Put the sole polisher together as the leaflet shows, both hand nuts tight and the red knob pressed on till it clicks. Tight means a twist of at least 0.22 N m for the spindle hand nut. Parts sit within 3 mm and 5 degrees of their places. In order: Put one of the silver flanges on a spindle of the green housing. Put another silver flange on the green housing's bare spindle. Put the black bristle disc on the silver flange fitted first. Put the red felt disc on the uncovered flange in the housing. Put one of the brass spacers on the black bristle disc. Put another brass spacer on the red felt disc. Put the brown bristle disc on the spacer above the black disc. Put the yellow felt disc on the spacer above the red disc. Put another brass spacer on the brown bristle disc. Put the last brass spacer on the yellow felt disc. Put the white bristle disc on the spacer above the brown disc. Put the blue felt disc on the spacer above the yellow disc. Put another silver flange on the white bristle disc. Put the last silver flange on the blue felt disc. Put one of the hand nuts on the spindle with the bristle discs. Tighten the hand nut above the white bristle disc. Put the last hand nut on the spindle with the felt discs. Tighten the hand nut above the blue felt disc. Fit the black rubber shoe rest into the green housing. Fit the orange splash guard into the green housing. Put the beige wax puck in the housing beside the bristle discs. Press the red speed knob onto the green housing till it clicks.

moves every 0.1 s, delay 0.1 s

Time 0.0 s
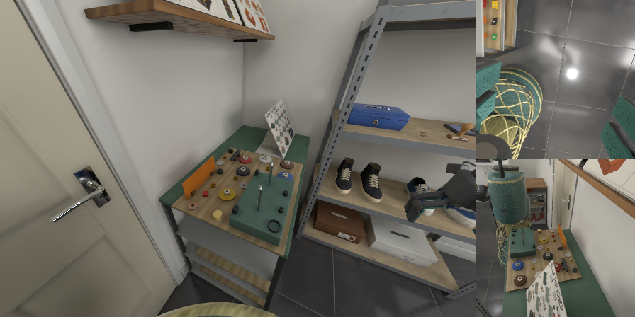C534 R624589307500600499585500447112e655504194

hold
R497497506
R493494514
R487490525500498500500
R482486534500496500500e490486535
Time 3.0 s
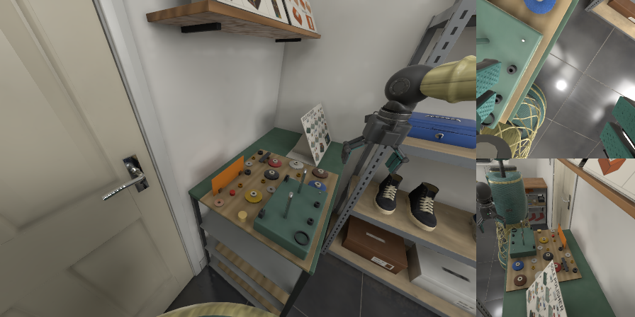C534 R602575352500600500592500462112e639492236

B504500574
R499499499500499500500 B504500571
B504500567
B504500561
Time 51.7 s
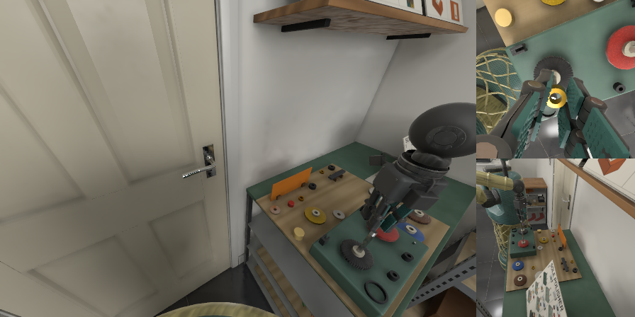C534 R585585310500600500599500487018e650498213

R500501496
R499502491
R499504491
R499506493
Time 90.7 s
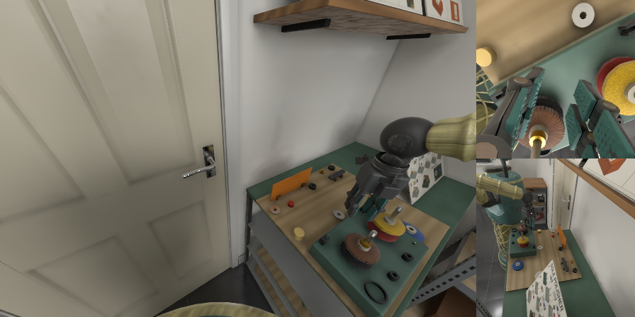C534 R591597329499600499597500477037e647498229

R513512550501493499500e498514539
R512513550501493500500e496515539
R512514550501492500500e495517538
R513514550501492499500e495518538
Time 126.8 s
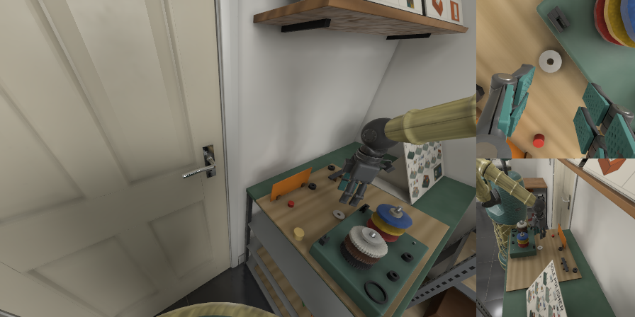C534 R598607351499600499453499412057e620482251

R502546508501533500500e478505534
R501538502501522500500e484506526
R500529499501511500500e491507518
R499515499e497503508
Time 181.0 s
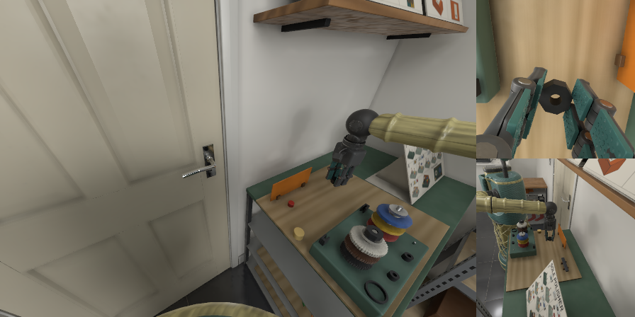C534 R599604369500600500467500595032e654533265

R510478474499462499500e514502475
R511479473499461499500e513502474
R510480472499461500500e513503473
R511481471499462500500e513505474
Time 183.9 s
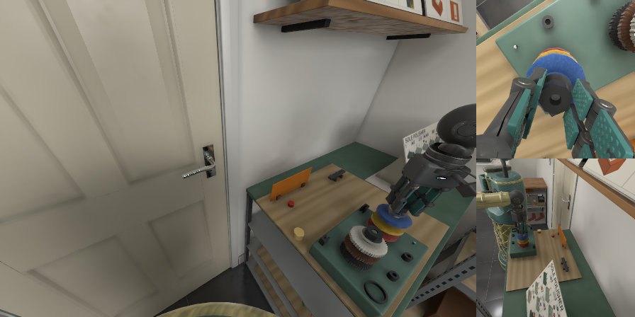C534 R617589325500600500407500537032e673540219

R499501500500553500500
R499501500500552500500e497490497
R499501500500552500500
R499501500501552501500e496490497
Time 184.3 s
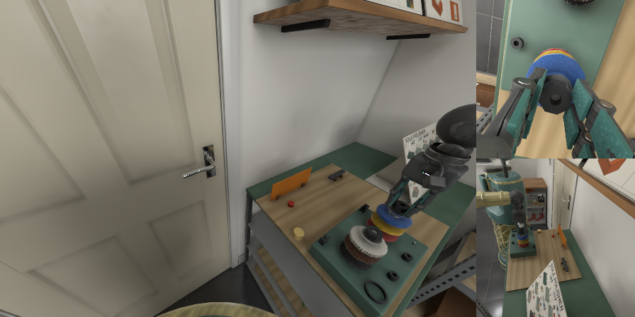C534 R617589325501600500461500592032e671535218

R499501500501552500500
R500501500501552500500e496489497
R500501500501553501500
R499501500501552500500e495488497
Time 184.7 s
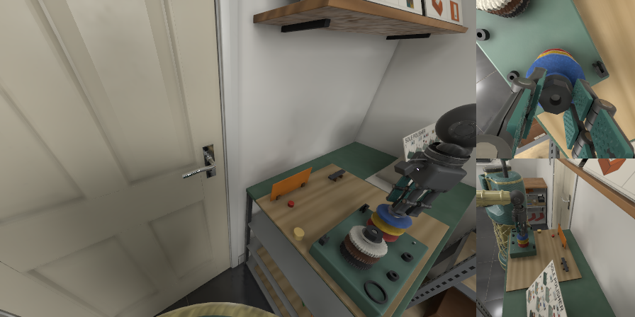C534 R617589325501600499539500592032e669529218

R499501500501552500500
R500501500501552500500e494488497
R500501500500551500500
R500501500501552500500e493486498
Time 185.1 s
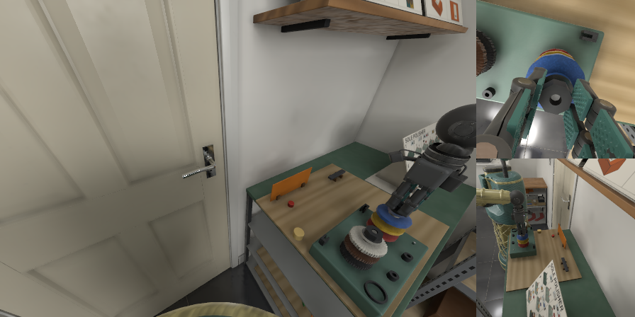C534 R617589325500600500593500537032e667523216

R500501500501552500500
R500501500500551500500e492485498
R500501500500551500500
R500501500501552501500e490484498
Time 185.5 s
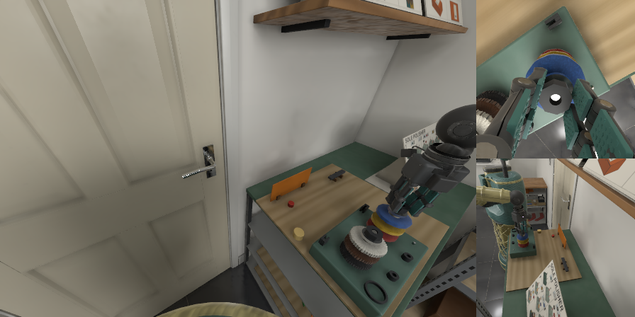C534 R617589325501600500591499459032e663517216

R500501500501552500500
R500501500501552500500e489483499
R500501500501553501500
R500501500501554501500e486480498
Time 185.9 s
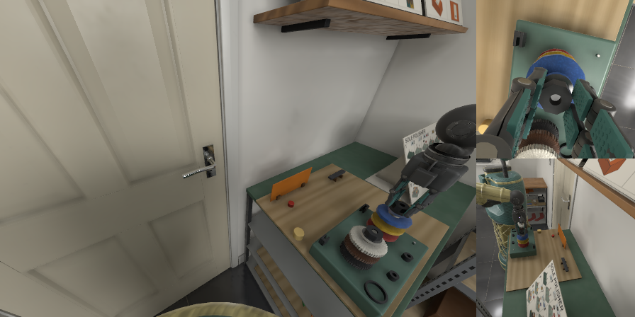C534 R617589325501600500535499406032e658508215

R500501500501554500500e484479499
R500501500501554500500e483479499
R500501500501555500500
R499501500501552500500e479476501
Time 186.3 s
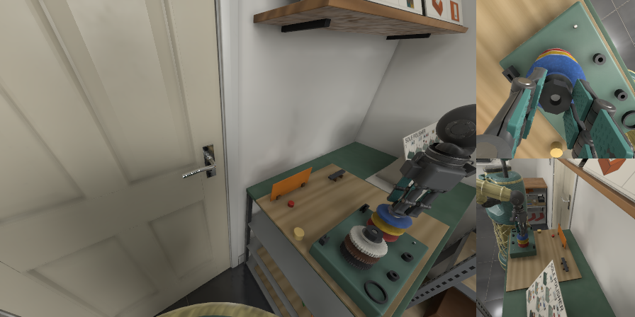C534 R617589325500600499454500411032e651499215

R500501500501534500500
hold
hold
hold
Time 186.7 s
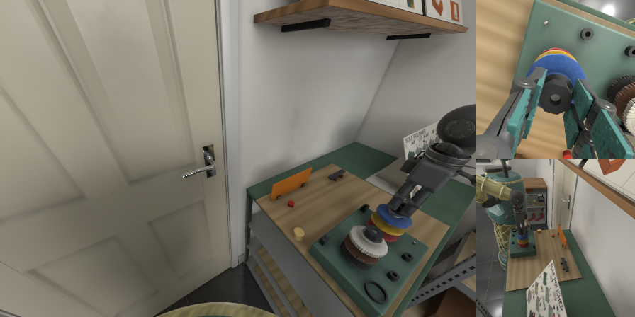C534 R617589325500600500416500445032e645492215

R500501500500500500512
hold
hold
hold
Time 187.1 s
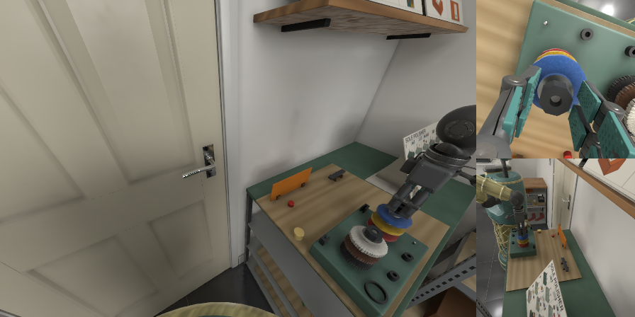C534 R617590325500600499416500446044e645492215

R499499500501490499500
R499499501500469499500e514515498
R500499501500454500500
R501500501500449500500e521525499
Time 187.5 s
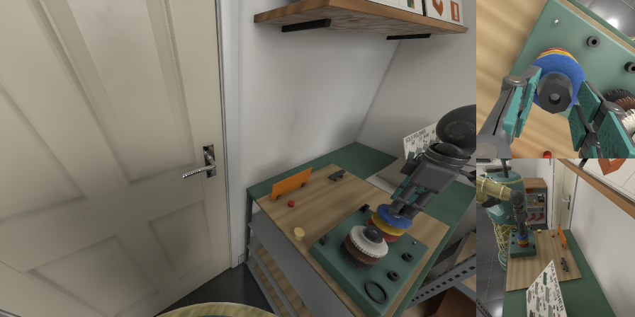C534 R617589325501600500437500422044e648495215

R499500500500449500500
R499500500500449500500e517522500
R499500500500449499500e516522501
R500501500500449499500
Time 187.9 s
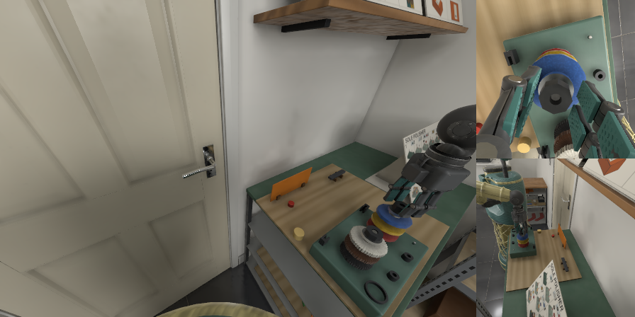C534 R617590325500600500510500401044e656505214

R500500501499449500500e512519502
R499499501499449500500
R499501500500449499500e511519502
R499500500500449499500
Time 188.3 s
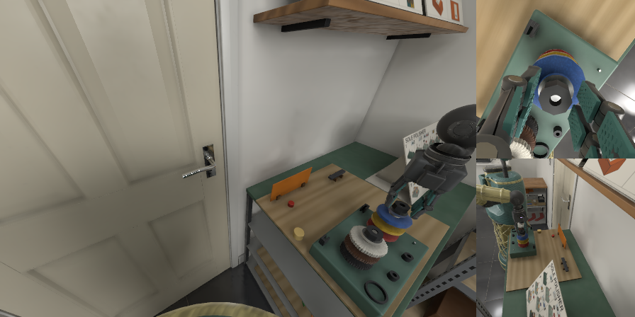C534 R617589325500600500578500437044e661513215

R500500500500450500500e509517502
R499500500500449500500
R499501500500449500500e508516502
R499500500499449499500
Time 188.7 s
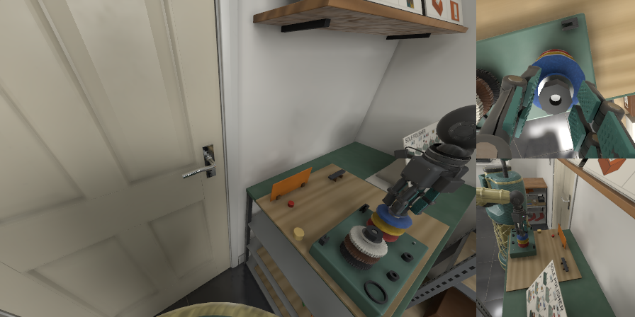C534 R617590325500600500599500510044e665520216

R500500500500450499500e507516503
R499499500500449500500
R500500500500449500500e506514502
R499500500500449499500
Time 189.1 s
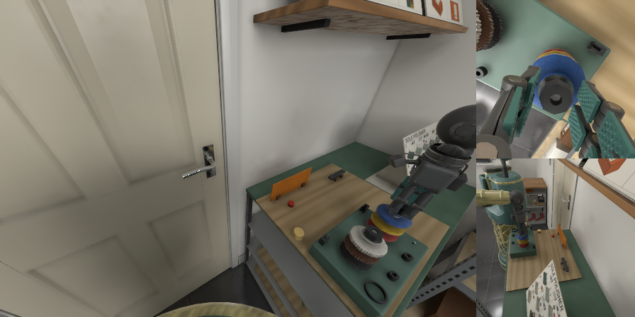C534 R617590325500600500563500578044e668527217

R499501500500449499500e505513503
R499500500499449500500
R501500500499449500500e505513502
R500500500500449500500
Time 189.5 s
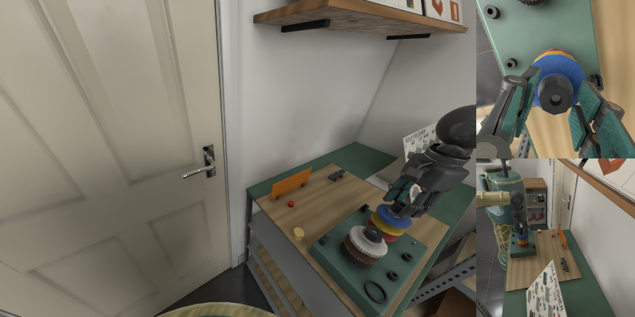C534 R617590325500600500490500600044e670532218

R499500500500449500500e505512500
R499500500500450499500
R500500500500449499500e504511502
R500499500500449500500
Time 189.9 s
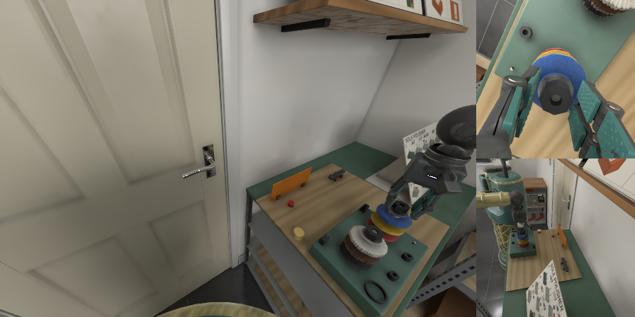C534 R617590325501600500423500563044e672537218

R500500500500459500500e503510502
R499500500500479500500
R499500500
hold
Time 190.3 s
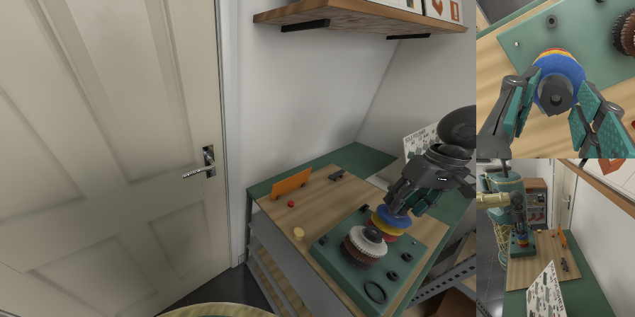C534 R617590325500600500402500520044e673541219

R500500500500501500460
R500500500500500500460
R500500500500500500460
R500500500500500499467
R500500500500503500500
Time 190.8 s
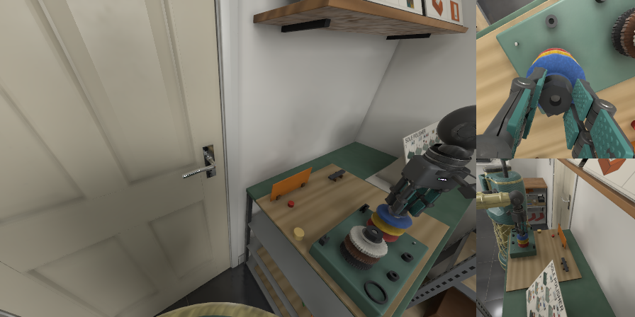C534 R617590325500600500402500520032e674541219

R500500500500520500500
R500500500500540500500e497492499
R500500500500549500500
R500500500500551500500e496490499
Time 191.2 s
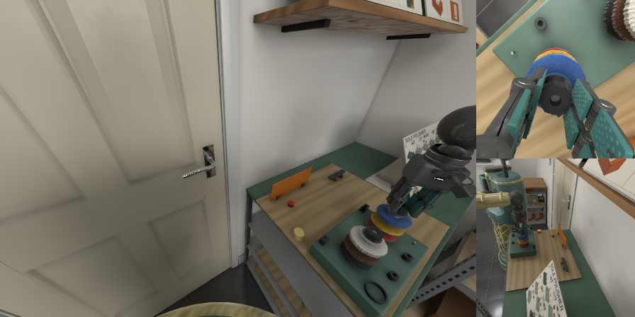C534 R617590325500600500413500549032e673539219

R500500500500552500500
R500500500500552500500e496488498
R500500500500551501500
R500500500500551501500e497490496
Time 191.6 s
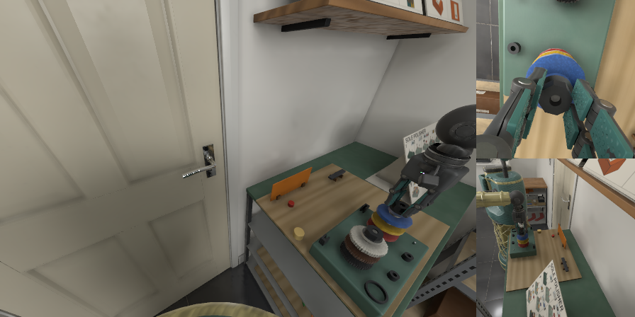C534 R617590325501600500473500596032e671534218

R500500500501551500500
R500500500501551500500e496489497
R500500500501552501500
R500500500501551500500e495488497
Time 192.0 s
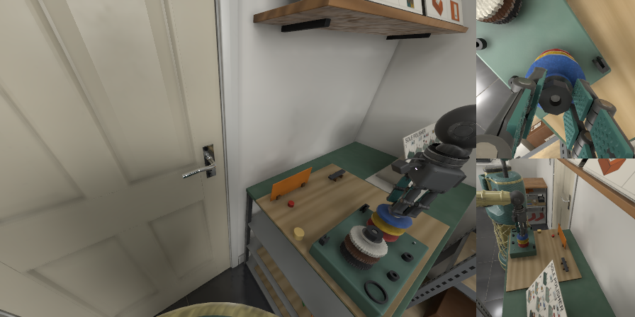C534 R617590325501600500549500587032e669529217

R500500500501551500500
R500500500500550500500e494487497
R500500500500551500500
R500500500501551500500e493486497
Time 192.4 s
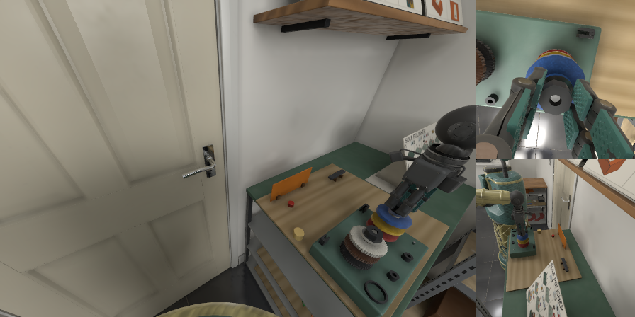C534 R617590326500600500596500527032e666523217

R500500500500551500500
R500500500500551500500e492485498
R500500500501552500500
R500500500501552501500e491484497
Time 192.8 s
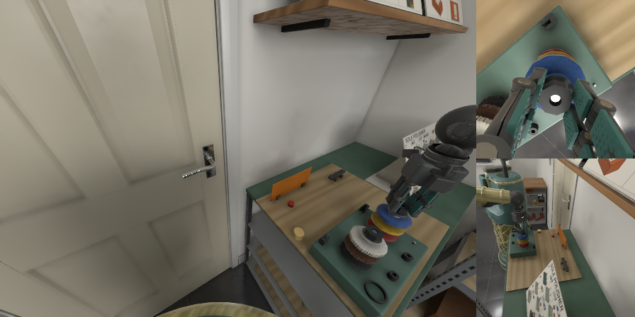C534 R617590326501600500587499452032e663516216

R500500500501551500500
R500500500501551500500e489483498
R499500500501551501500
R499500500501551501500e487482498
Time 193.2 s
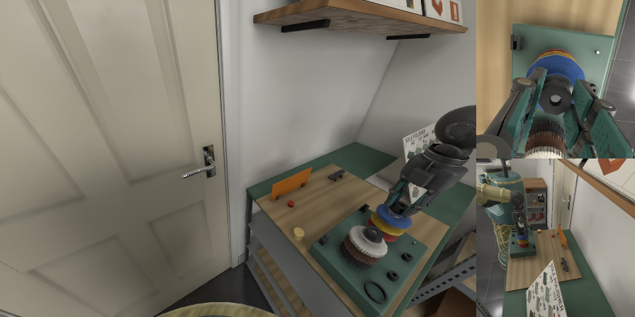C534 R617590325501600499527499404032e658508215

R499500500501551500500
R499500500501550500500e485480499
R499500500501551500500
R499500500501549500500e481478500
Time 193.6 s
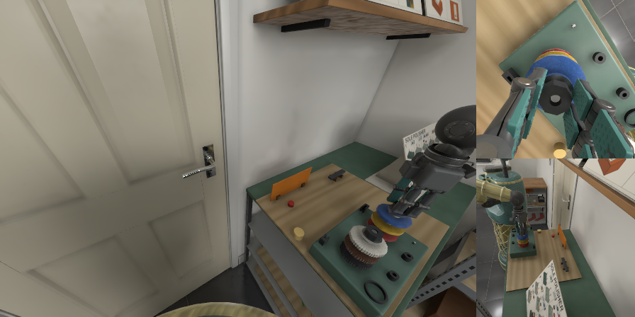C534 R617590325500600499451499413032e651499215

R499499500501532500500
hold
hold
hold
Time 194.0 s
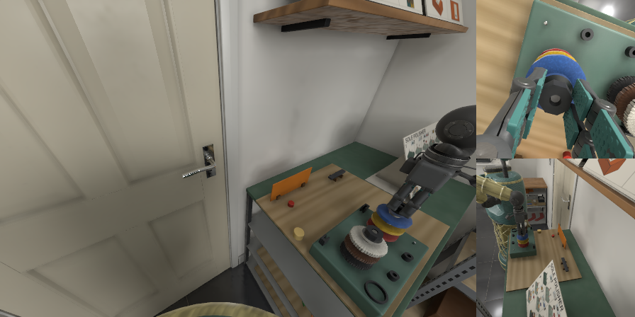C534 R617590325500600499416500445032e645493216

R499499500501500500512
hold
hold
R500500500
